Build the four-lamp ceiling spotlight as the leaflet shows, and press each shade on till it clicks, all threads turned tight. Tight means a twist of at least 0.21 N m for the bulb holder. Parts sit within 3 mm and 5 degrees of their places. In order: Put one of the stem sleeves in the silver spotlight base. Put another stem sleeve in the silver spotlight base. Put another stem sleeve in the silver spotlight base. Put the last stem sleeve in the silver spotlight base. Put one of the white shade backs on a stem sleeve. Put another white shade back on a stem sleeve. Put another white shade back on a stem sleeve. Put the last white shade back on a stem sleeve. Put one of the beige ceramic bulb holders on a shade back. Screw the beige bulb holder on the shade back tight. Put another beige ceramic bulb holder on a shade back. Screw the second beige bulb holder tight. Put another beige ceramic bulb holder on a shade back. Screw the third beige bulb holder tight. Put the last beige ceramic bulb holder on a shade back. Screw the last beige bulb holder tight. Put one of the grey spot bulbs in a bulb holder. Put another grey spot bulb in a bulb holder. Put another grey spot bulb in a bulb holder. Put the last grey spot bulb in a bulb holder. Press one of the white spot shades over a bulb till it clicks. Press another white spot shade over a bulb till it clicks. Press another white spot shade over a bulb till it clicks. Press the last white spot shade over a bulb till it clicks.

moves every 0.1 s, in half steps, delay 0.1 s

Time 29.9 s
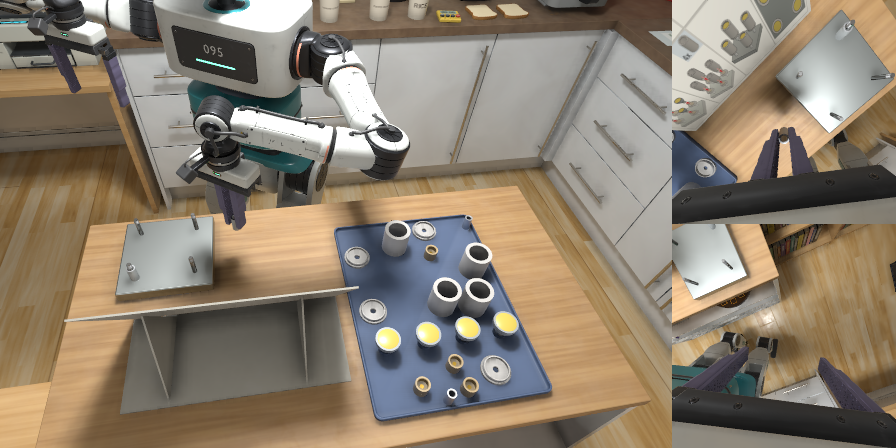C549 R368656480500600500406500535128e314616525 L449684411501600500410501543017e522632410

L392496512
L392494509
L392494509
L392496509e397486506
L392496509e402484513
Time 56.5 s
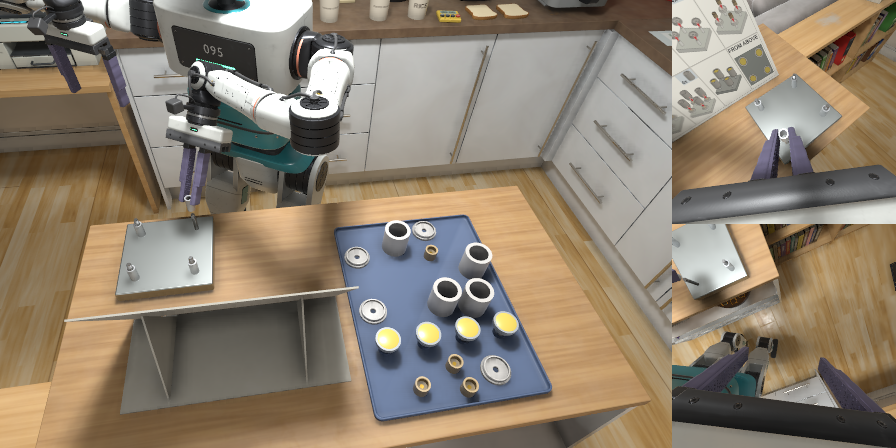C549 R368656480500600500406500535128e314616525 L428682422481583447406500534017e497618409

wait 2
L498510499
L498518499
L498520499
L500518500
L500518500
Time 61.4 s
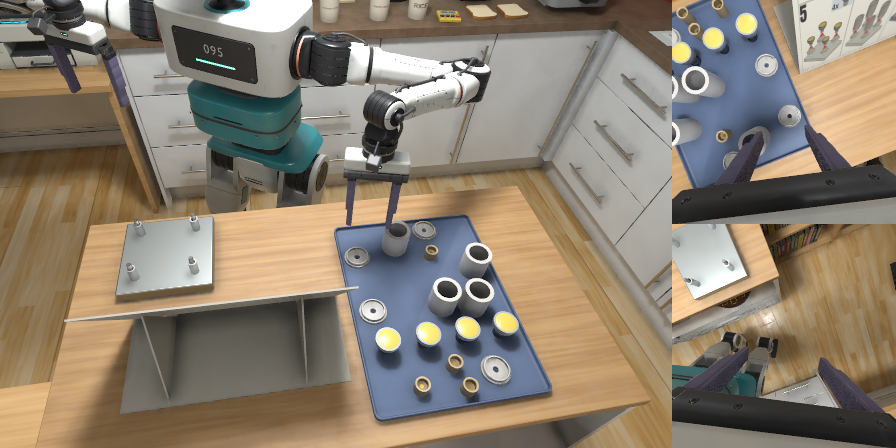C549 R368656480500600500406500535128e314616525 L533687417499599485400500506075e581635486

L602506543514492499500e494514571
L597508544514490499500
L591510541513490498500e492484552
L576512534511494496500e494474534
L554514523508496497500
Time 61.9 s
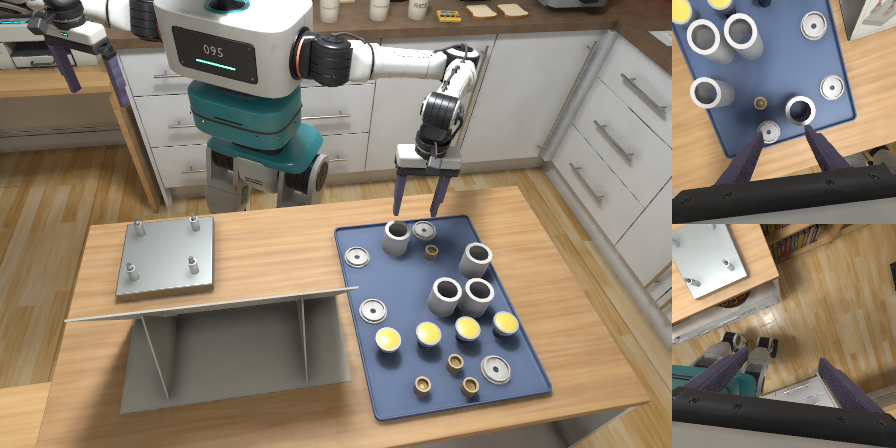C549 R368656480500600500406500535128e314616525 L559689428499600497400499498075e579634502

L531512510
L513506503
hold
L500500500500500500500
hold
hold
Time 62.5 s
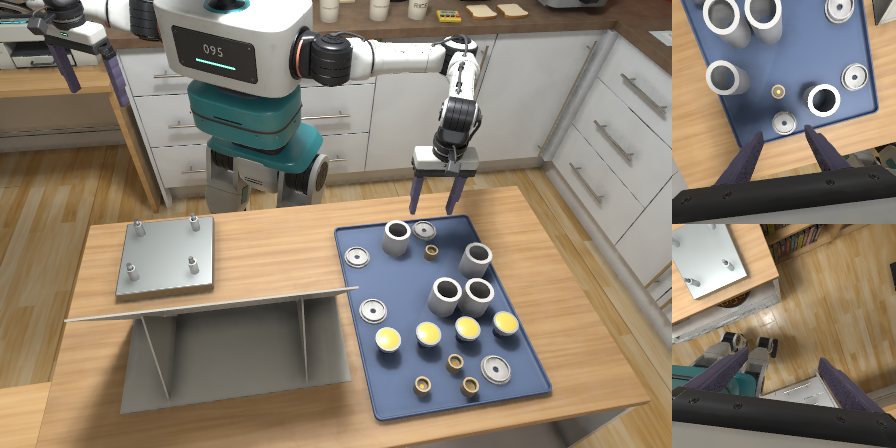C549 R368656480500600500406500535128e314616525 L565691431500600500400500496075e579633504

L498528499
L497556497
L498572499e499508502
L500572500
L500552500
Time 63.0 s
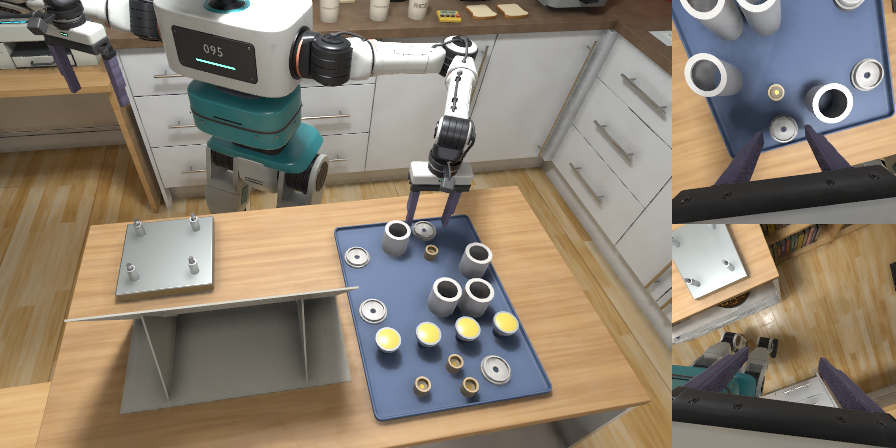C549 R368656480500600500406500535128e314616525 L565705430500600500400500496075e579634504

L500528500
L500512500
hold
hold
L500498500500500500473
hold
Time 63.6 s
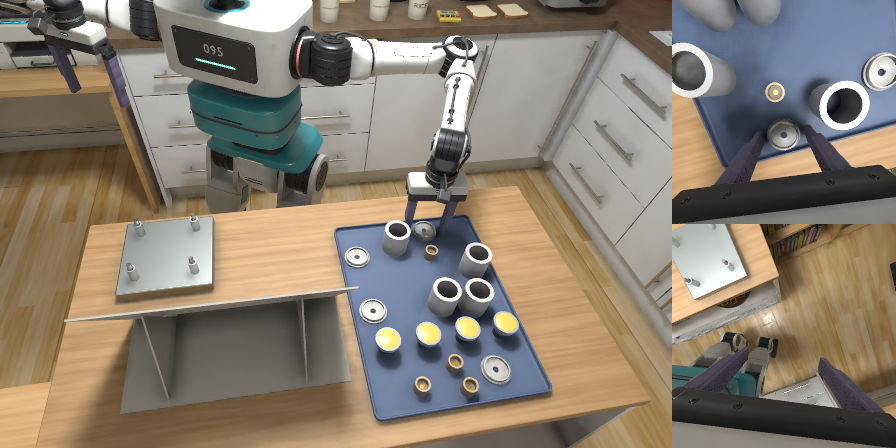C549 R368656480500600500406500535128e314616525 L565709430500600500400500496075e579634504

L500500500
hold
hold
hold
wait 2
L500482500
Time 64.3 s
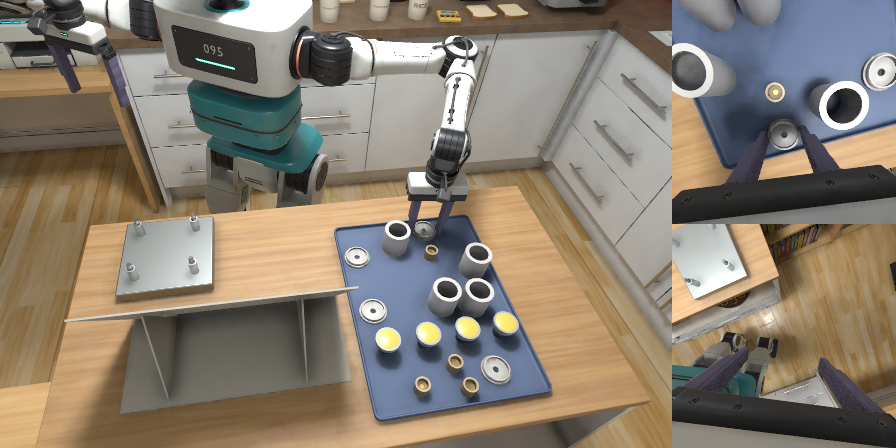C549 R368656480500600500406500535128e314616525 L565709430500600500400500496058e579634504

L498460499
L490434497e501502498
L477420493e503504487
L449428485
L423448479
